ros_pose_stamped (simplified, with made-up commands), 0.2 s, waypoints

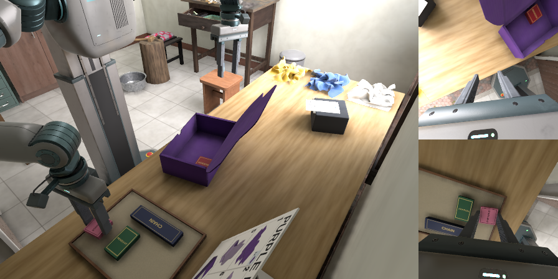R 494 -483 41, 0 0 -100, -99 -11 0, 48. L 504 164 178, 1 -11 -99, -38 -92 9, 56. Base. Camera 950 -649 617, -43 64 -63, 85 53 -4
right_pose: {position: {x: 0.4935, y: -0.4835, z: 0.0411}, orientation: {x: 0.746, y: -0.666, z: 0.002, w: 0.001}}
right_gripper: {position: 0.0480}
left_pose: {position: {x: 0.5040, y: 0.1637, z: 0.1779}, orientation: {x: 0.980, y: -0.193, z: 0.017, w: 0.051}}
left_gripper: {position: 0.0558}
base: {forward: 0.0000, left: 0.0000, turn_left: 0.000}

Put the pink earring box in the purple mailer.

right_pose: {position: {x: 0.4924, y: -0.4835, z: 0.0698}, orientation: {x: 0.746, y: -0.666, z: 0.002, w: 0.002}}
right_gripper: {position: 0.0378}
left_pose: {position: {x: 0.5037, y: 0.1638, z: 0.1781}, orientation: {x: 0.980, y: -0.193, z: 0.017, w: 0.051}}
